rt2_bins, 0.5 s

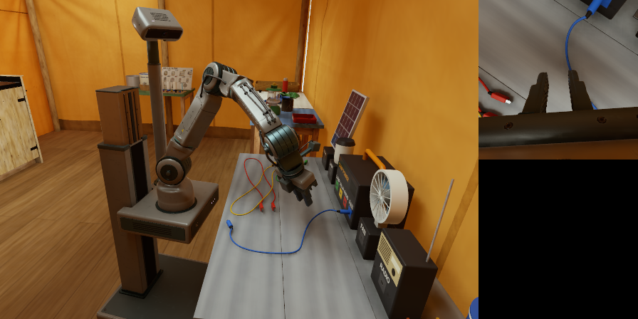R 557 -158 87, 33 36 -87, 74 -68 0, 25. Base. Camera 549 -934 511, -22 90 -37, 97 25 2

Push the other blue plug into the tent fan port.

0 87 111 127 129 128 199 198 128 128 128
